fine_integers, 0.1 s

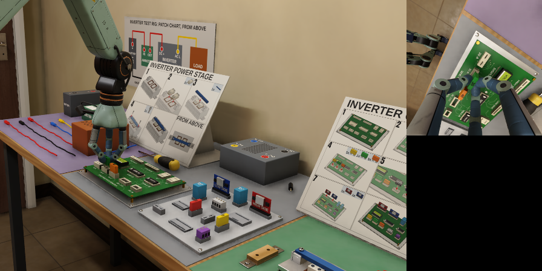R 434 222 60, -7 4 -100, 100 2 -7, 3, tips 0 -12 146, 5 7 143, -5 7 144. Base. Camera -107 -766 451, 64 72 -28, 75 -65 5
43367,22237,6021,-21492,-21851,308,338,0,-1218,14598,485,682,14323,-538,660,14441,0,0,0

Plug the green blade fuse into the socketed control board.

43367,22236,5471,-21492,-21853,312,3084,0,1932,12298,-2465,-1368,11273,2612,-1490,11091,19,5,0
